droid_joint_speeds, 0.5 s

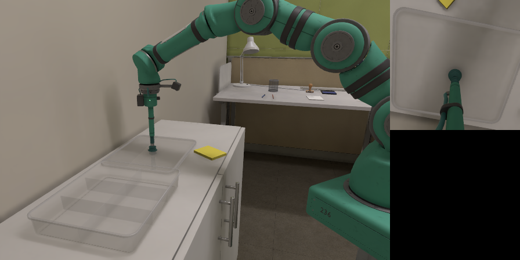R joints 60 45 13 58 -21 76 -58, 402 -598 11, 0 0 -100, 39 92 0, 0. Torso joints 481. Camera 709 301 389, -45 -84 -31, -88 47 0

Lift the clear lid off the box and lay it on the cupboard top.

[0.00, 0.00, 0.00, 0.00, 0.00, 0.00, 0.00, 0.00, 0.000]
